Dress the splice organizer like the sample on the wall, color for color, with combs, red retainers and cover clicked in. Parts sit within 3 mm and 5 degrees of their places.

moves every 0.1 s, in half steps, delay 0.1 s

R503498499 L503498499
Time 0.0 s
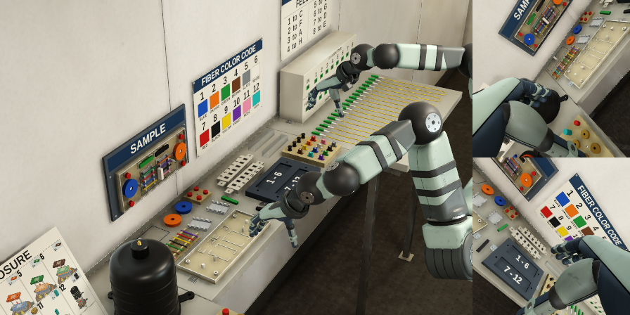C531 R563707668500600500419499558080t513490603i518589604m503590605r489590602e653661641 L522729552499600500582501442081t513510603i518411604m503411605r489410602e599660557

R503494499 L503494499
R503480499e497484501 L503480499e497482501
R503462499e497466501 L503462499e497464501
R503452499e497456501 L503452499e497456501
R506450499e496458499 L503450499e500458500
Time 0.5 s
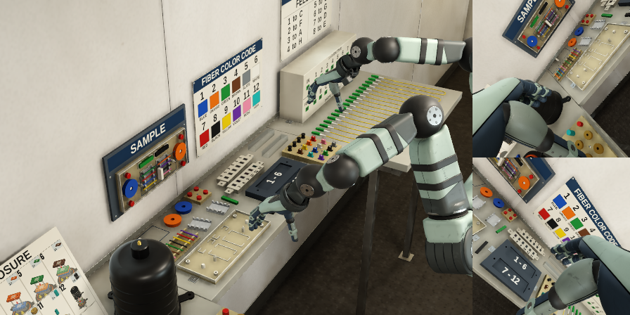C531 R563700668500600500419499558080t513490603i518589604m503590605r489590602e653655641 L522722552499600500582501442081t513510603i518411604m503411605r489410602e599654557

R503452499e496460499 L503452499e500458500
R503464499e496462502 L503464499e495462504
R503482499e497472505 L503482499e492474504
hold
hold
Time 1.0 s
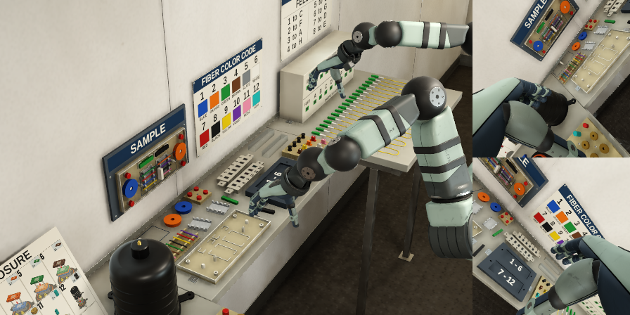C531 R564693668500600501419499558080t513490603i518589604m503590605r489590602e653647641 L522714552500600500582501442081t513510603i518411604m503411605r489410602e598646557

hold
hold
hold
Lm500502500
Li498500500m500517498r500511501
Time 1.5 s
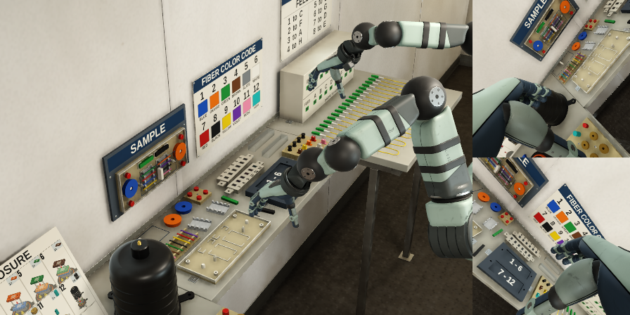C531 R564693667500600500419499558080t513490603i518589604m503590605r489590602e653647641 L522714552499600501582501442081t513510603i518411604m503411605r489410602e599646557

Li496500500m500540486r500539494
Li496500500m501548466r501552474
L503498499i497500500m502536461r502543458
Lm502516470r502521460
hold
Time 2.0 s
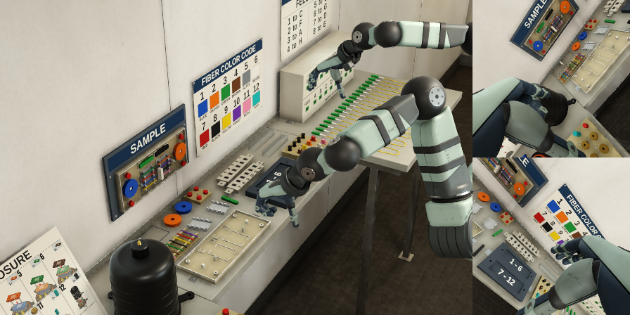C531 R564693668500600500419499558080t513490603i518589604m503590605r489590602e653647641 L522714552500600500582501442061t513510603i513411604m505463567r491466565e599646557

hold
R511506502 L506506506t500499500r500500496
R520516506 L510518514500502500500t500496501i500503501r500500498
R534530510 L520534525500506500500t500493501i500507501
R548544515 L525548535500510500500t500491501i500510501
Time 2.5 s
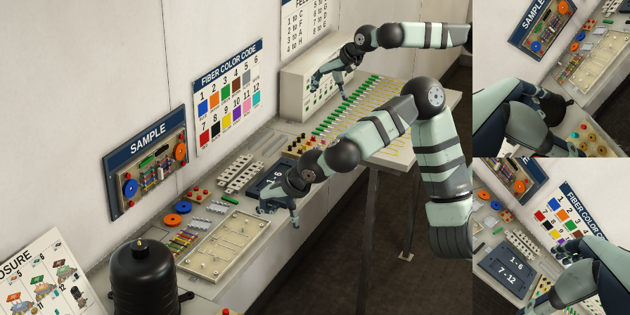C531 R567696669500600501419499558080t513490603i518589604m503590605r489590602e657647644 L524718555500600501580501441056t513507604i513414605m505464563r492466556e599647560

R563560518 L530564549500514500500t500489500i500511500
R572570521 L535576556500518500500t500495500i500506500e493516524
R577574522 L538582559500520500500t500495500i500506500e491510511
R577576522 L538582559500520500500e485502497
R575574521 L536582558500520500500t500487500i500512500m500500498r500500499e475506498
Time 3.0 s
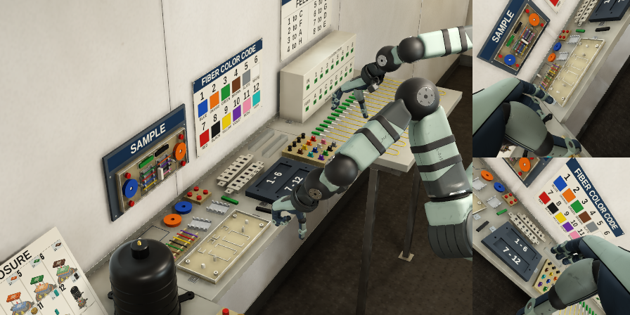C531 R586716675499600500419499558080t513490603i518589604m503590605r489590602e673650656 L532739570500600500570500428040t513497604i513426605m505464563r492466556e597650564

R573574520 L536584558500522500500t499499500i499501500m500500499r500501500e466512497
R573574520 L536584558500520500500t500496500i500504500r500500499e459516497
R575574521 L533580555500518500500t500503500i500495500m500500501r500500501e456522502
R577576522e558556553 L530568546500514500500i500497500e460524507
R572572521e562582565 L525552535500510500500e470526516
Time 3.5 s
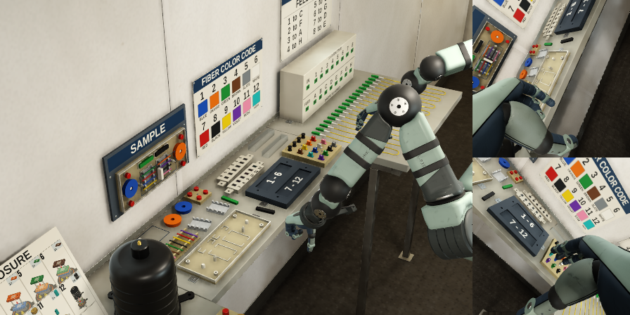C531 R605737681499600500419499558080t513490603i518589604m503590605r489590602e689661669 L541761585500600500556500417034t513493605i513429605m505464562r492466556e586655564

R563562518e557590559 L518532524502506501500e481518514
R549548513e546582543 L508516513e488510504
R532530507e530558527 L503506502e492502497
R517514499e514534514 L501500496500500500500
R505504496500500500500e503514507
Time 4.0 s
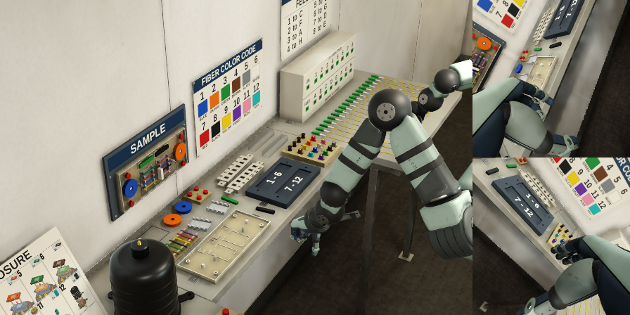C531 R617748684500600500418499558080t513490603i518589604m503590605r489590602e701679679 L544766589500600500554500416036t513494605i513428605m505464562r492466556e584657565

hold
hold
L501500498
hold
hold
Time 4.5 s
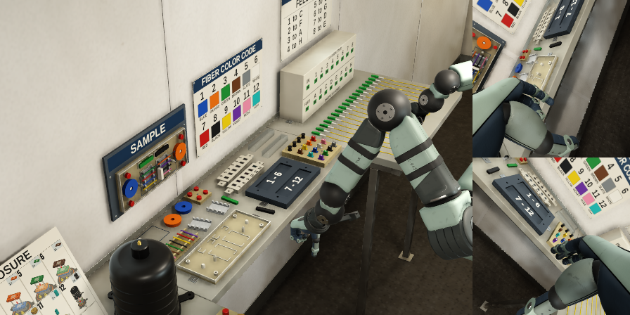C531 R617749684499600500418500558080t513490603i518589604m503590605r489590602e701680679 L544766589500600500554500416036t513494605i513428605m505464562r492466556e584657565

R502496497 L501498496
R503494495
L501498496
R501498496
hold
hold
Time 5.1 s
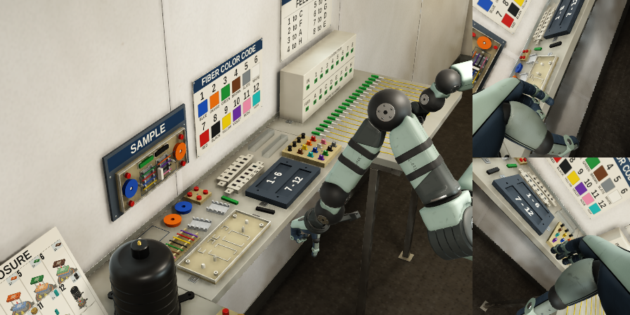C531 R617748684499600500418500558080t513490603i518589604m503590605r489590602e701680679 L544766589500600500554500416036t513494605i513428605m505464562r492466556e584657565

B502500500
B509499501
B518499503
B528498504
B536498505
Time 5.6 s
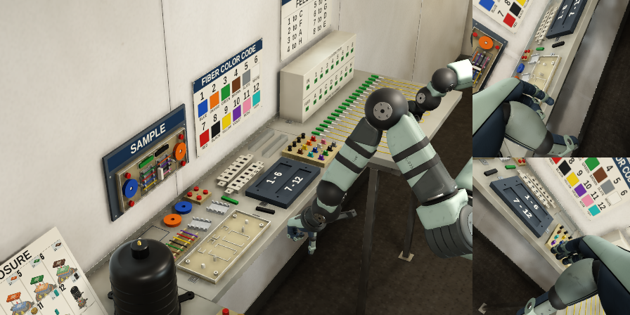C531 R612748687499600500418499557080t513490603i518589604m503590605r489590602e695680684 L539765592499600501555501416036t513494605i513428605m505464562r492466556e578657569

B543497506
B548497507
B551497508
B553497508
B553497507
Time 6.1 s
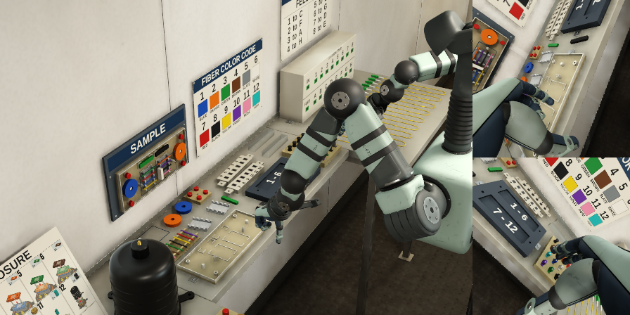C531 R587748703500600500417500555080t513490603i518589604m503590605r489590602e671680701 L517766605500600500557500418036t513494605i513428605m505464562r492466556e557657583

B551497507
B547498507
L503498495 B542498506
B535498505
B528498504
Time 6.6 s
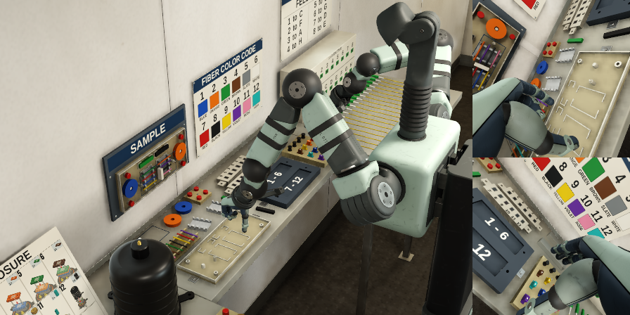C531 R564748716500600500415500553080t513490603i518589604m503590605r489590602e649680716 L496766617500600500559500419036t513494605i513428605m505464562r492466556e538656595

B519499503
B509499501
hold
hold
hold
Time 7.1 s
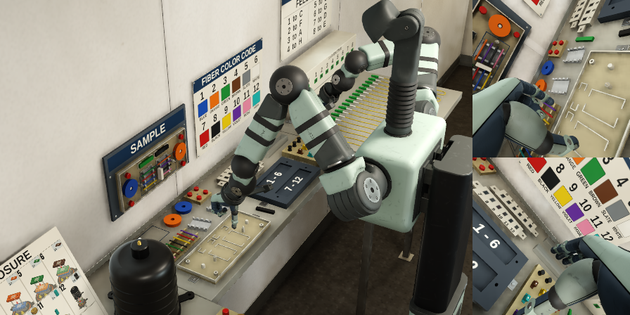C531 R560748719499600500415499553080t513490603i518589604m503590605r489590602e644680719 L492765619500600500559501419036t513494605i513428605m505464562r492466556e534656598

hold
hold
hold
hold
hold
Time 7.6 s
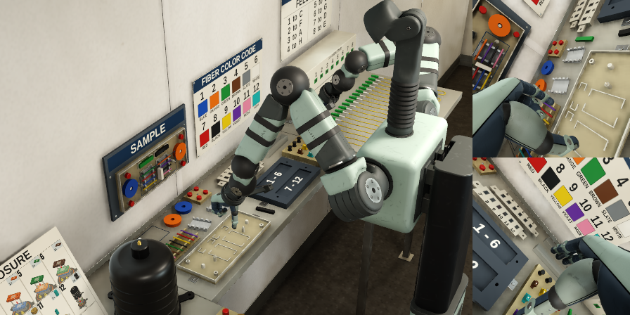C531 R559748719500600500415500553080t513490603i518589604m503590605r489590602e644680719 L492766619500600500559500419036t513494605i513428605m505464562r492466556e533657598

hold
L493504507500506500500
L482510519500514500500
L473518533500528500500
L464524543502542501500
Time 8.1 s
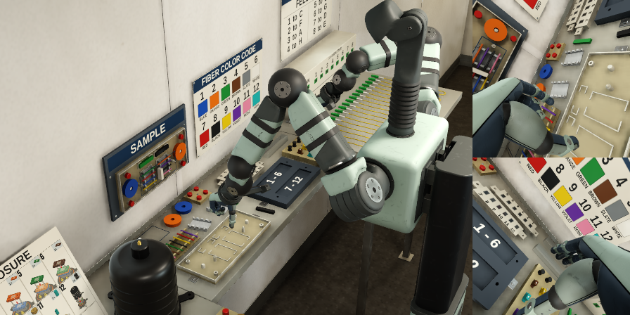C531 R559748719499600500415500553080t513490603i518589604m503590605r489590602e644680719 L489768624500600500550500413036t513494605i513428605m505464562r492466556e529660598

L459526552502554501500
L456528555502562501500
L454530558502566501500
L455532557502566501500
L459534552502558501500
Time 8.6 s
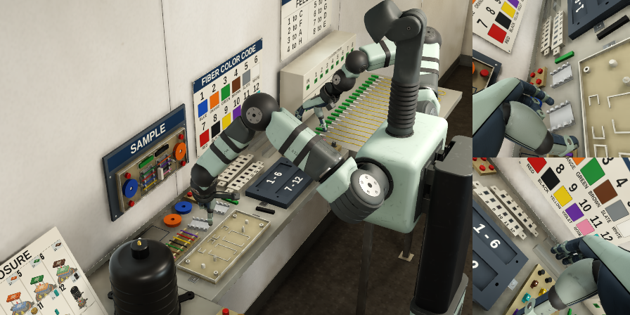C531 R559748719499600500415500553080t513490603i518589604m503590605r489590602e644680719 L477776639499600501495501400036t513494605i513428605m505464562r492466556e513678598

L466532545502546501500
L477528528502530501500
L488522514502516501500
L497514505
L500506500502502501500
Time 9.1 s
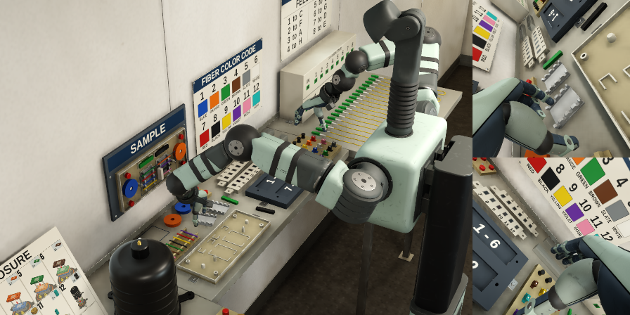C531 R559748719499600500415500553080t513490603i518589604m503590605r489590602e644680719 L471784647499600501470501405036t513494605i513428605m505464562r492466556e506694597

hold
hold
L502486497
L504476501
L516480523500498500500
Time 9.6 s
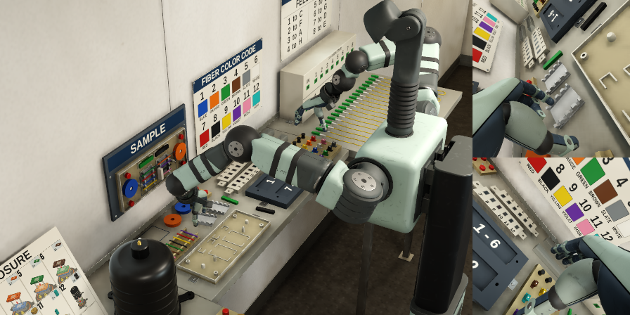C531 R559748719500600500415500553080t513490603i518589604m503590605r489590602e644680719 L471782647499600502469502405036t513494605i513428605m505464562r492466556e506693597

L527494542
L523510534498498499500
L512520515
L503518502
L501508496
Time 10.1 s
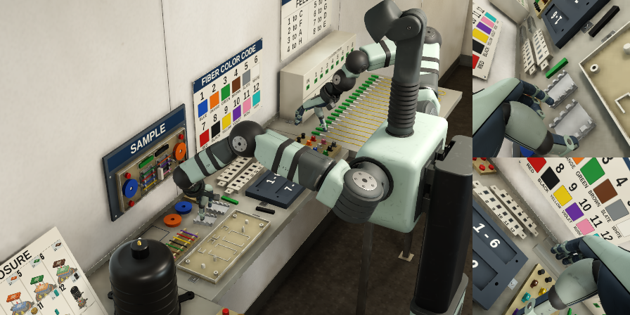C531 R559748719499600500415500553080t513490603i518589604m503590605r489590602e644680719 L475784654500600501471501404036t513494605i513428605m505464562r492466556e508694602

hold
hold
hold
L501500498
hold
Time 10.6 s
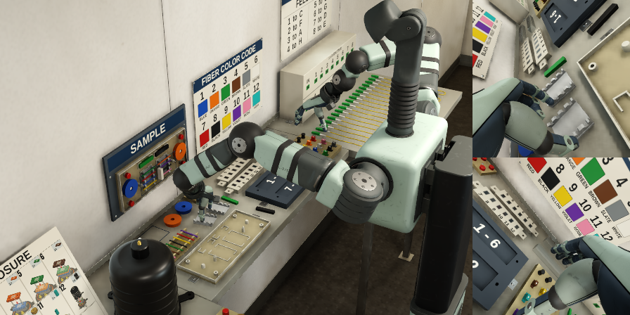C531 R559748719499600500415500553080t513490603i518589604m503590605r489590602e644680719 L475784654499600501471501404036t513494605i513428605m505464562r492466556e508694602

L501508496
L501514496
L502516497
L501514498
L501510498
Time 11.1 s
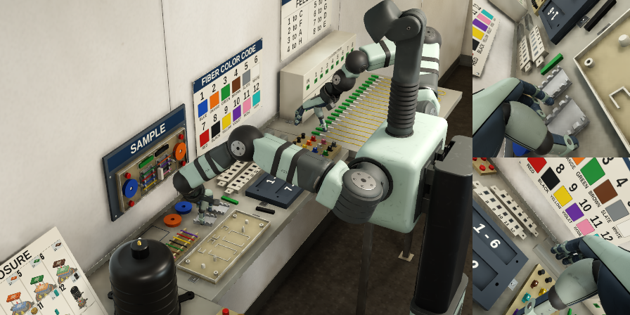C531 R559748719499600500415500553080t513490603i518589604m503590605r489590602e644680719 L475788654499600501471501404036t513494605i513428605m505464562r492466556e507697602

L502506497
L502502497
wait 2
Lt500499500i500502500
Lt500495500i500505500
hold
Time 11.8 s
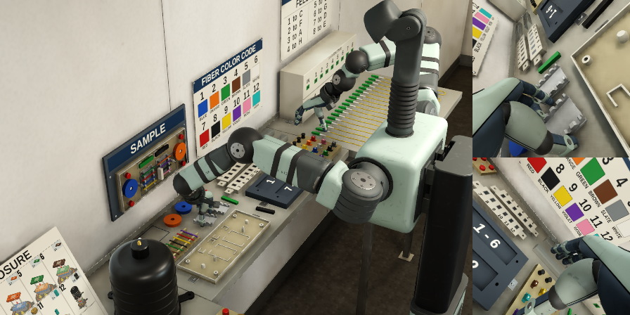C531 R559748719499600500415500553080t513490603i518589604m503590605r489590602e644680719 L475789654499600501471501404034t513493605i513429605m505464562r492466556e507698602

Li500505500
Lt500496500i500505500
Li500505500
Lt500496500i500502500
Lt500497500i500503500r500500499
Lt500493499i501507499m500500498r500500498
Lt500489498i501512498m500500497r500500497
hold
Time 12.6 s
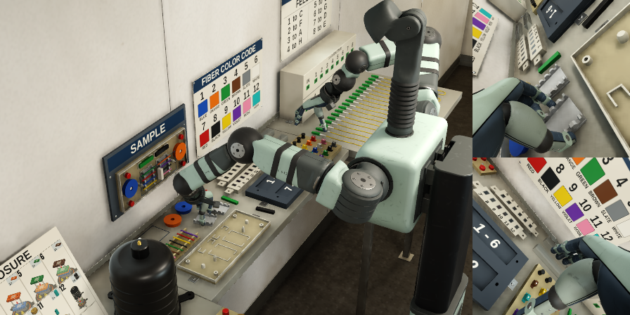C531 R559748719499600500415500553080t513490603i518589604m503590605r489590602e644680719 L475789654499600501471501404026t513488605i513435605m505464562r492466555e507698602

L502496497t501488498i501512498m500500497r500500498
L502490497i501512498m500500497r500500498
L503476492r500500498
L508462481500504500500m500500497r500500498
L518458452502508501500
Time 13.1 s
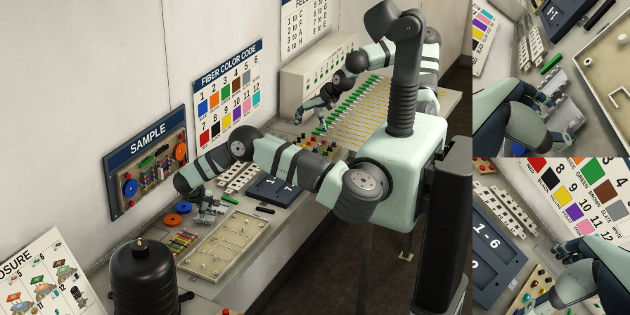C531 R559748719500600500415500553080t513490603i518589604m503590605r489590602e644680719 L475785653499600501470501405025t513487604i513436605m505464557r492466551e508693601

L529464421500512500500m500500497r500500498
L532476404500514500500
L535490401500516500500
L535500401500516500500m500499499r500499498
L534504405498516499500
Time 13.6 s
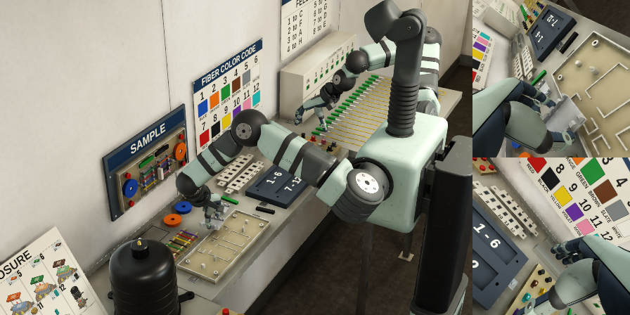C531 R559748719499600500415500553080t513490603i518589604m503590605r489590602e644680719 L483779631499600502459501409025t513487604i513436605m506464554r492466549e510682596

L530510414498514499500
L525516430498510499500
L516520458m500499499r500499499
L509522479500502500500
L504516491
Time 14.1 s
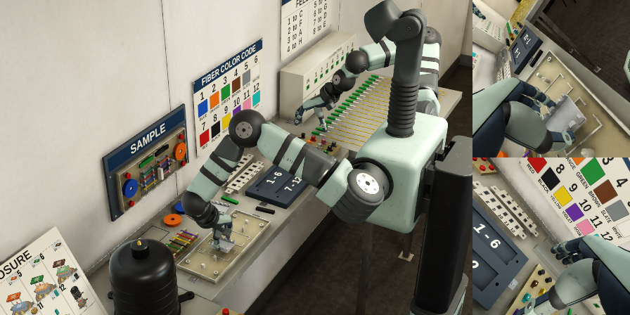C531 R559748719499600500415500553080t513490603i518589604m503590605r489590602e644680719 L489783614499600501451500413026t513487604i513436605m505462553r492465547e508683593

L501508496
hold
hold
hold
hold
L501502498502504501500
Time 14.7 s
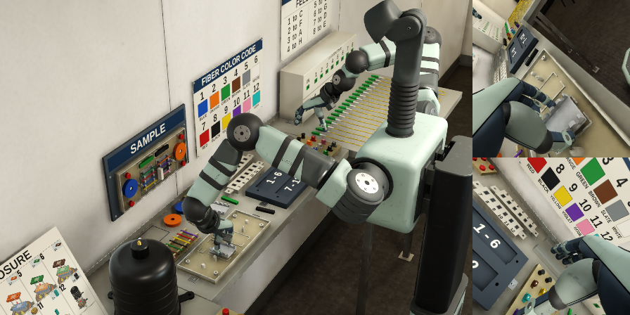C531 R559748719499600500415500553080t513490603i518589604m503590605r489590602e644680719 L489785613499600501450500413026t513487604i513436605m505462553r492464547e507683593

L501506498505508503500
L501506496
L501504496
L501504498
hold
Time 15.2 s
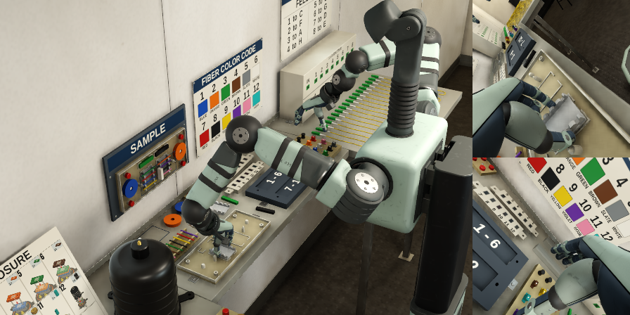C531 R559748719500600500415500553080t513490603i518589604m503590605r489590602e644680719 L489787613497600503447501415026t513487604i513435605m505462553r492464547e506685592

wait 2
Lt500494499i501506499
Lt500501500i500501500
Li500499500
Lt500501500
Lt500501500i500499500
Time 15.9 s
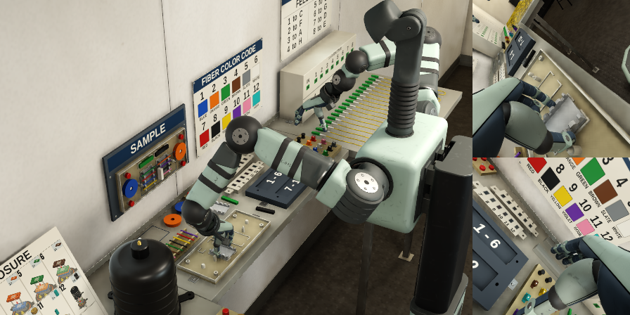C531 R559748719499600500415500553080t513490603i518589604m503590605r489590602e644680719 L489787613497600503448501415028t513488604i513434605m505462553r492464547e506685592

Lt500502500i500499500
Lt500506500i500495500
Li500496500
Lt500507500
L501500496t500507500
Lt500508500
hold
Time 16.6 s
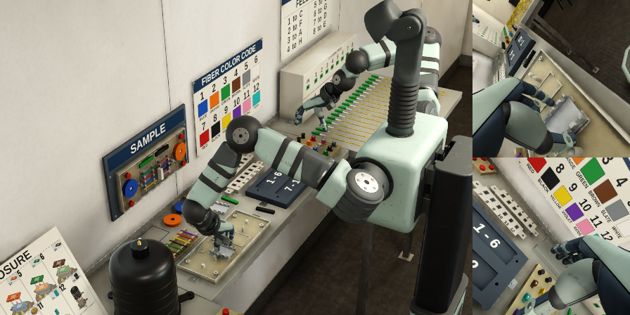C531 R560748719499600500415500553080t513490603i518589604m503590605r489590602e644680719 L489787613497600503447501415033t513491604i512429605m505462553r492464547e506685592

L499498494t500508499
L499492494t499508499
L499484494501500498500t499508499
L499478497504500498500t498508500
L503478507509500494500
L512482522519500486500
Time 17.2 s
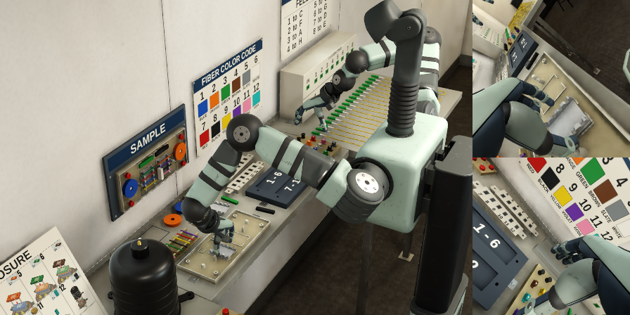C531 R559748719499600500415500553080t513490603i518589604m503590605r489590602e644680719 L489783613499600505447504415039t513497604i513429605m505462553r492464547e507683591

L516490527521500483500t500497500m500501503r500501502
L510502521515498488500t500494500m500502506r500501504e481522471
L507508512509498494500m500502506r500501504e485518476
L504510505505500496500t500496500m500501506r500501505
L504512501m500500504r500501505
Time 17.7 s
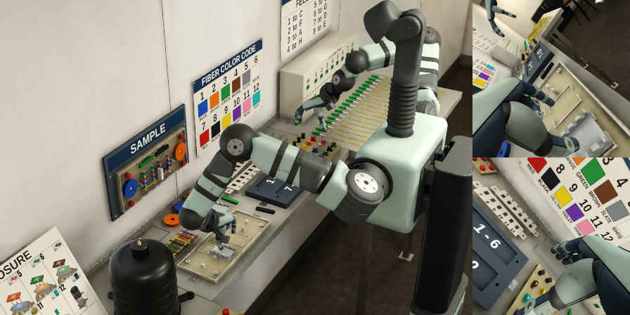C531 R559748719500600500415500553080t513490603i518589604m503590605r489590602e644680719 L492783619509598518449520416035t513494604i513429605m505464558r492465551e502688584

L503514499m500499503
L501516498502500501500
L501520498m500500501r500500501
L502526497
L501534498t499500501
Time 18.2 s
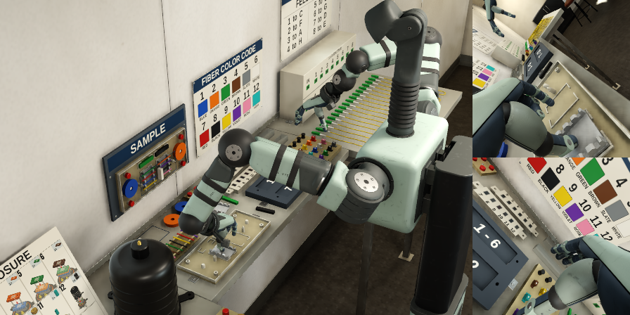C531 R560748719499600500415499553080t513490603i518589604m503590605r489590602e644680719 L492785619509598519449520417034t513492604i513429605m505463562r492466555e502690584

L501536498
hold
Lt499500502
hold
L502524497
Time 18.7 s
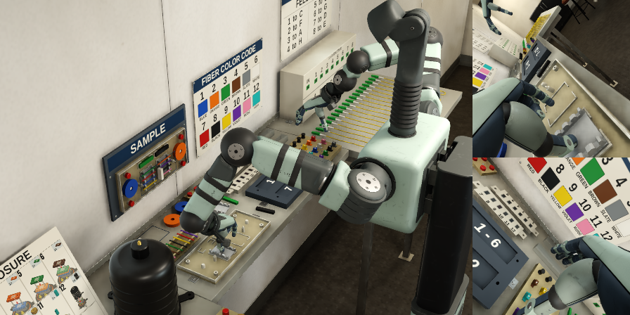C531 R560748719499600500415499553080t513490603i518589604m503590605r489590602e643680719 L492785619507598517449518416033t513492604i513429605m505464562r492466555e502689585

L502512497
L504498498
L504484498t498501501
L504478498t498501500
L503480495t500500499
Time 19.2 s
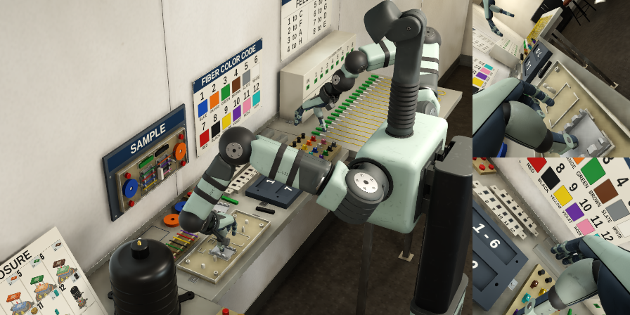C531 R559748719500600500415500553080t513490603i518589604m503590605r489590602e644680719 L492783620509598518449520416034t512493606i513429605m505464562r492466555e503687585

L505488496
L503494499
L500498500
hold
hold
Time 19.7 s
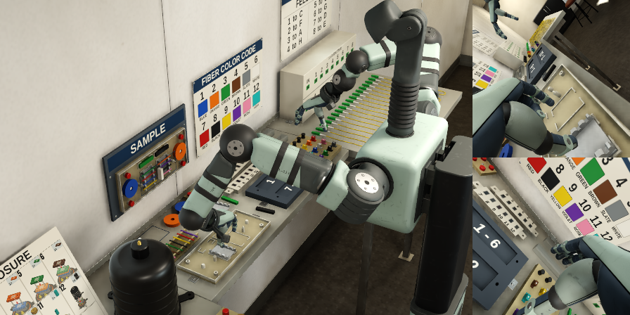C531 R559748719499600500415500553080t513490603i518589604m503590605r489590602e644680719 L492781620509598519449521416034t512492604i513429605m505464562r492466555e503686584

L503488499t500502500i500498500
L502478504
L498482528497498501500
L494494556494496501500
L488502580492496504500
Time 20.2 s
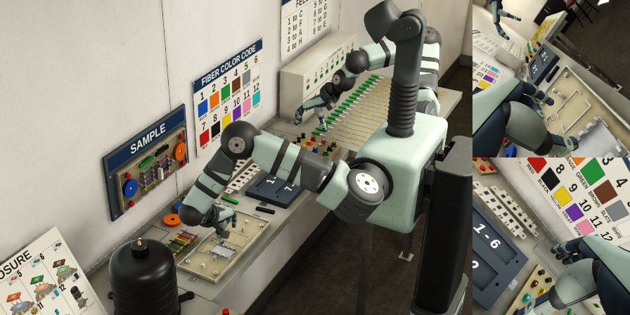C531 R559748719499600500415500553080t513490603i518589604m503590605r489590602e644680719 L492778624509598518450520416036t512494604i512428605m505464562r492466555e505684587

L486504594491494506500
L486502597488492507500
L486502597488492507500
L486502597488492507500
L489504593488492507500
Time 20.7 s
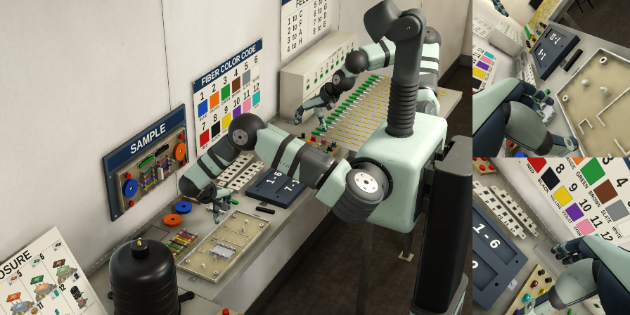C531 R559748719499600500415500553080t513490603i518589604m503590605r489590602e644680719 L488779650504600508454509411036t512494604i512428605m505464562r492466555e509688600

L489508582491494506500
L490514565494494506500
L494518542
L498518518499498502500
L501512503
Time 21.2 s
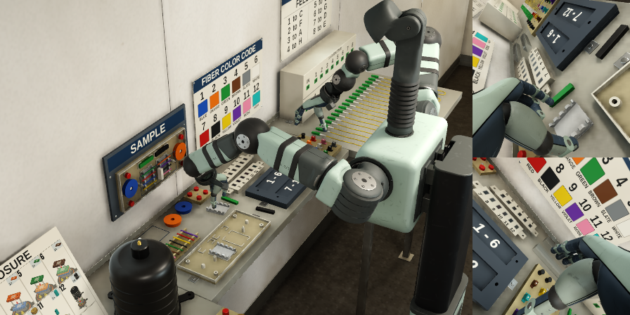C531 R559748719499600500415500553080t513490603i518589604m503590605r489590602e644680719 L485783668500600501459501409036t512494604i512428605m505464562r492466555e511696607

L501506498
hold
hold
hold
L501508496
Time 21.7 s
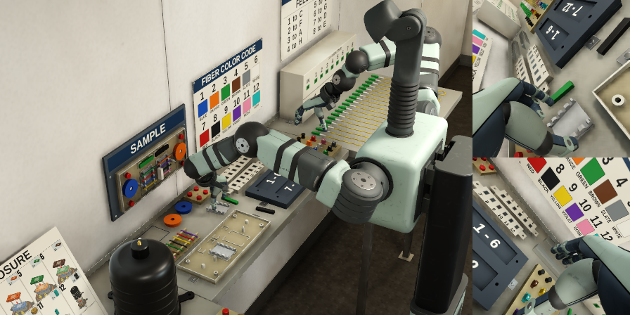C531 R559748719499600500415500553080t513490603i518589604m503590605r489590602e644680719 L485784668500600501459501409036t512494604i512428605m505464562r492466555e511697607

L501516496
L501518496
L501514496
L502510497
L502506497
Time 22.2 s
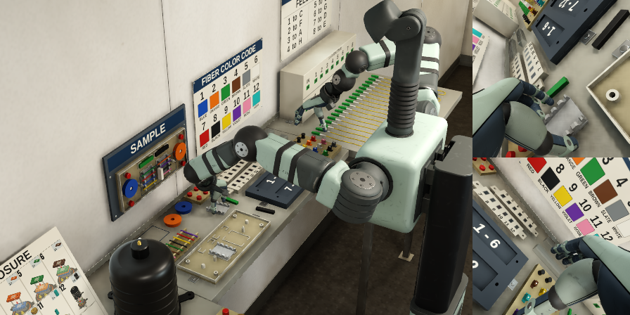C531 R559748719499600500415500553080t513490603i518589604m503590605r489590602e644680719 L485788668500600501459501409036t512494604i512428605m505464562r492466555e511701608

hold
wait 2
Lt500496500i500504500
Lt500495500i500505500
Li500505500
Lt500496500i500505500
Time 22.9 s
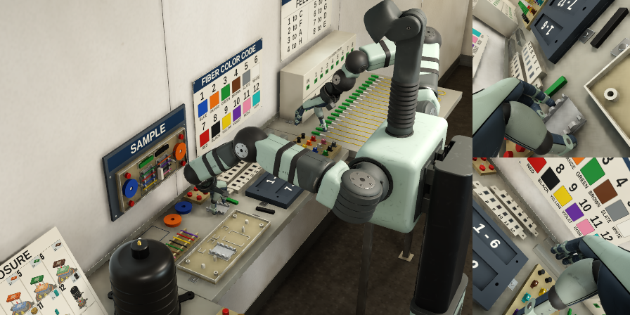C531 R559748719499600500415500553080t513490603i518589604m503590605r489590602e644680719 L485789668499600501459501409030t512490604i512432605m505464562r492466555e510701608

Lt500496500i500505500
Li500505500
Lt500499500i500501500
Lt501495499i501505499m500500499r500500499
Lt501490499i501509499m500500497r500500497
Lt501488499i501511499
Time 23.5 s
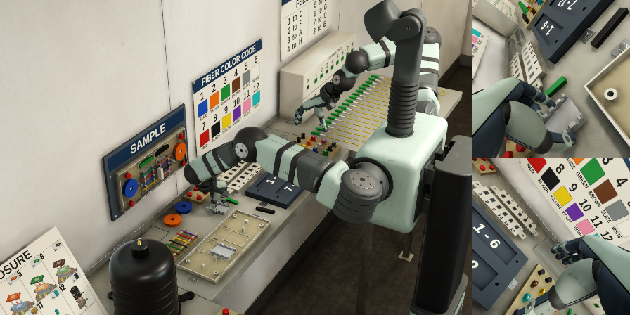C531 R559748719499600500415500553080t513490603i518589604m503590605r489590602e644680719 L485789668499600501459501409026t512488604i513435605m505464561r492466554e510701608

L502496497t501488498i501512498m500500497
L502494497t501488498i501513498m500500497r500500498
L502484494r500500498
L505468489500502500500m500500497r500500498
L511460469500504500500
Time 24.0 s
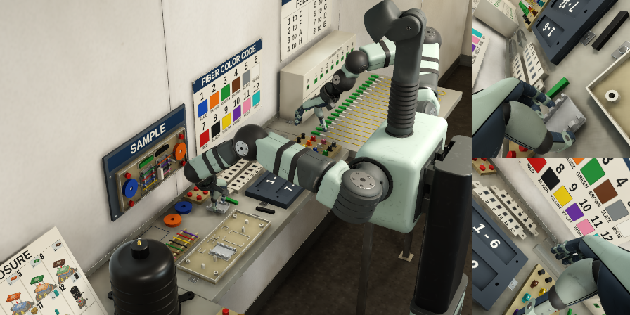C531 R559748719500600500415500553080t513490603i518589604m503590605r489590602e644680719 L485785667499600501459501409025t513487604i512436605m506464557r492466551e511697607

L522460438500506500500m500500497r500500498
L531470413500506500500
L537484404500506500500
L535496403500506500500t500488499m500499499r500499498
L535502403500508500500
